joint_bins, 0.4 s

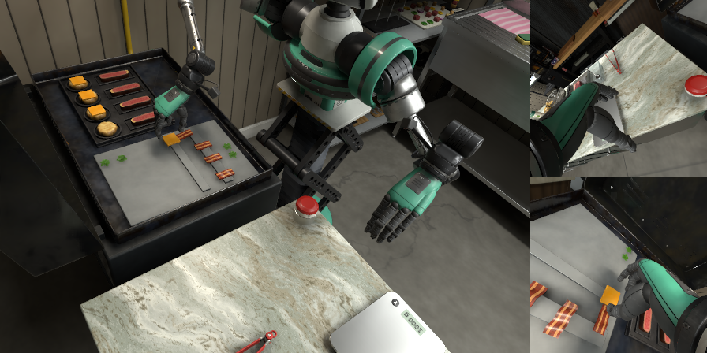R joints 110 45 -118 117 53 -64 88, 495 -125 58, 0 -1 -100, 100 -5 0, 34, tips 14 13 124, 15 81 126, 7 43 74, -10 40 66, -22 39 59. L joints -7 48 58 122 68 -106 -5, 322 496 193, 0 0 -100, -100 0 0, 96, tips 15 12 123, 21 -106 124, 4 -106 125, -13 -107 122, -28 -104 102. Torso joints 300. Base. Camera 943 668 848, -52 -46 -72, -76 64 14

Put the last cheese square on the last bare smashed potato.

126 126 128 128 127 127 130 90 128 128 128 128 128 128 128 128 128 128 128 128 128 128 128 128 128 128 127 128 128 127 255 128 128 128 128 128 128 128 128 128 128 128 128 128 128 128 128 128 128 128
